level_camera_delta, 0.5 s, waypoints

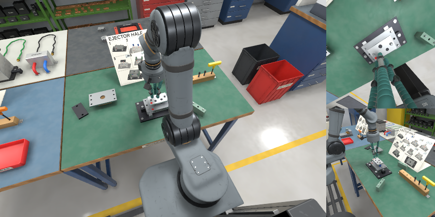R -41 605 511, 0 100 4, 88 -1 47, 19. Base. Camera 748, 0 82 57, 100 0 0

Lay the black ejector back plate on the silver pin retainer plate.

R500500500 B500538500
